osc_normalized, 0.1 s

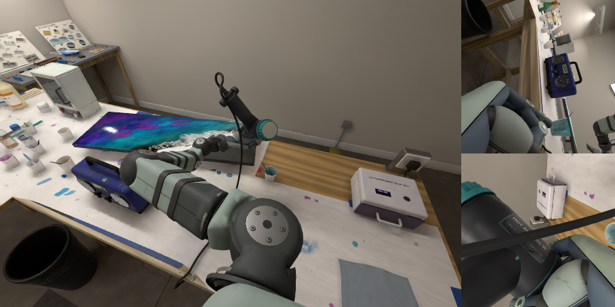R 164 -657 1148, -48 -67 56, -78 3 -63, 60, tips 12 6 104, 18 84 106, 3 72 105, -12 69 104. L 277 96 954, -7 -90 42, -86 27 44, 0, tips 18 -37 68, 15 -39 104, 5 -37 62, -9 -34 55. Base. Head -71 44. Camera 60 -110 1566, 25 -67 -70, -94 -33 -2

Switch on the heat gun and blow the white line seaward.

[-0.014, -0.061, 0.125, 0.063, 0.062, 0.021, -0.09, 0.000, 0.000, 0.000, 0.000, 0.000, 0.000, 0.000, 0.000, 0.000, 0.000, 0.000, 0.000, -0.002, 0.000, 0.000, 0.000, 0.000, 0.000, 1.00, 0.000, 0.000, 0.000, 0.000, 0.000, 0.000, 0.000, 0.000, 0.000, 0.000, 0.000, 0.000, 0.000, 0.000, 0.000, 0.000, 0.000]
